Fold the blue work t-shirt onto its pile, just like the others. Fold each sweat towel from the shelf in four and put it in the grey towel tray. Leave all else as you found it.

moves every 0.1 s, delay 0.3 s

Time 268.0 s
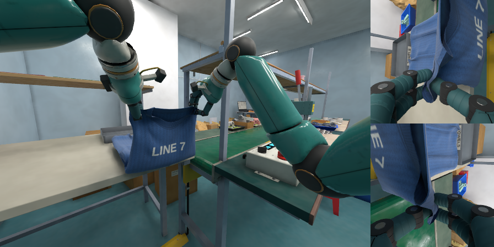C508 R506508380458562567463421550000t500493643i512508645m488509645e562534318 L464508348483557580536579451000t500506644i512492646m488492646e406491271 E471509

B567509501
B564508500
B560508500
B556508501
B550507501
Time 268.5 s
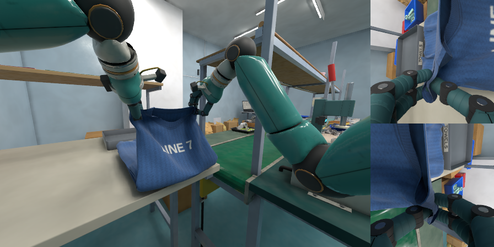C509 R502502374459562567464421550000t500493643i512508645m488509645e558528311 L460503342484558580536579450000t500506644i512492646m488492646e402485265 E472509

B543506500
B535505500
B527504500
B518503501
B509501500
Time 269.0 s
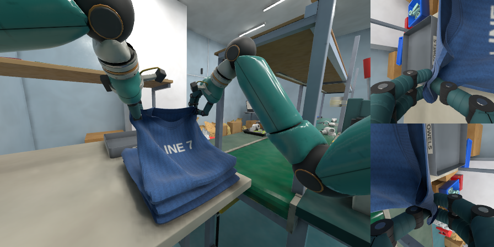C510 R506503374459562567464421550000t500493643i512508645m488509645e563529309 L463503342484558580536579450000t500506644i512492646m488492646e406486264 E472509

hold
hold
hold
hold
hold
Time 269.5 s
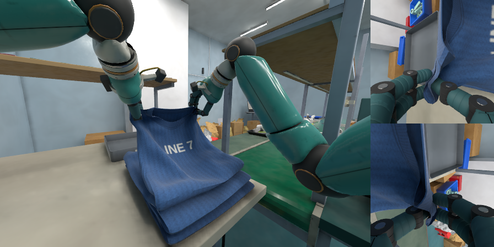C508 R511501373458562567464421550000t500493643i512508645m488509645e569526307 L468501342484557580536579450000t500506644i512492646m488492646e412484262 E472509

hold
hold
B499500500
B495499500
B486498500
B476497500
